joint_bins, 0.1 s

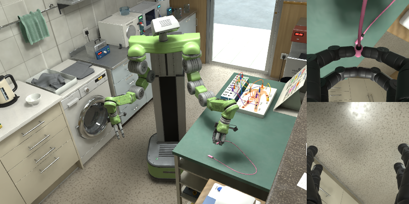R joints 26 -37 94 57 114 156 59, 396 -342 818, -2 3 -100, 87 48 0, 126, tips 18 -74 147, 18 74 147, -18 74 147, -18 -74 147. L joints 25 21 57 41 86 -150 -134, 604 338 902, 22 -31 -93, 98 2 22, 6, tips 18 11 130, 18 -11 131, -18 -6 130, -18 6 129. Torso joints 587. Base. Camera 1860 191 2111, -81 -14 -57, -10 99 -9

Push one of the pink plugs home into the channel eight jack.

128 128 128 128 128 128 128 255 128 128 128 128 128 128 128 128 128 128 128 128 126 124 127 137 120 131 125 0 128 129 129 128 126 129 128 126 129 128 130 129 128 128 128 128
